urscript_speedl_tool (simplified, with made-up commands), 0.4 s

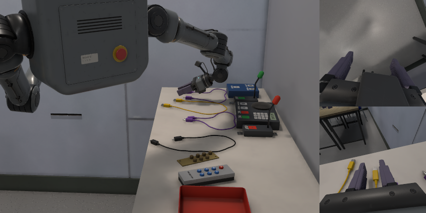R 94 580 1777, -89 43 16, 16 -2 99, 33. L -482 516 1585, 0 100 0, 81 0 59, 94. Base. Camera 1416, 0 35 94, 100 1 0

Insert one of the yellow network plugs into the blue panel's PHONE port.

right: speedl(in_tool([-0.021, 0.000, 0.012, -0.05, 0.04, 0.08]), a=5)
right: rq_move(166)
left: speedl(in_tool([0.000, 0.000, 0.000, 0.00, 0.00, 0.00]), a=5)
left: rq_move(0)
set_base([0.000, 0.000, 0.000])
